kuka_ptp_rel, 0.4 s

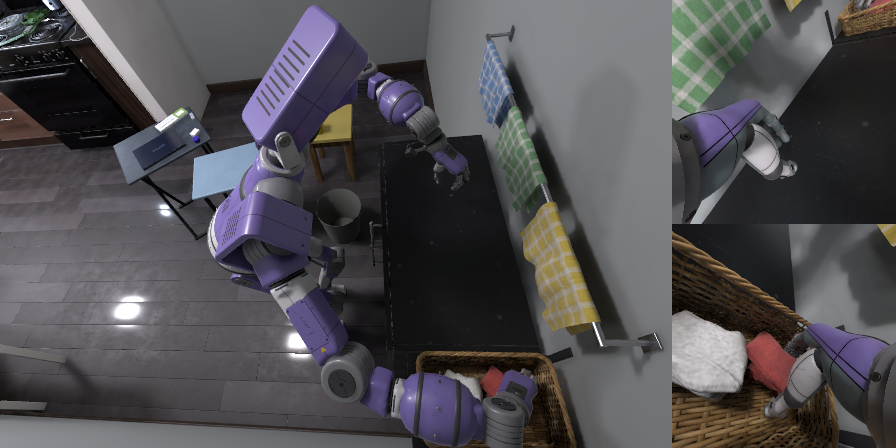R joints 70 51 -23 58 79 -70 -81, 593 -461 846, 23 -24 -94, 52 85 -8, 82, tips 15 -1 125, 21 96 125, 3 95 125, -12 95 122. L joints 100 54 -77 116 59 -61 36, 518 130 921, 0 0 -100, -88 48 0, 32, tips 15 -23 124, 21 -70 125, 4 -70 125, -13 -71 122. Torso joints 406. Base. Camera 312 -508 1750, -15 52 -84, 99 4 -15

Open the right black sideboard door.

R: PTP_REL {A1 0.67, A2 2.90, A3 1.08, A4 6.50, A5 0.18, A6 -3.51, A7 6.57}
R: GRIP(81.6)
L: GRIP(31.9)
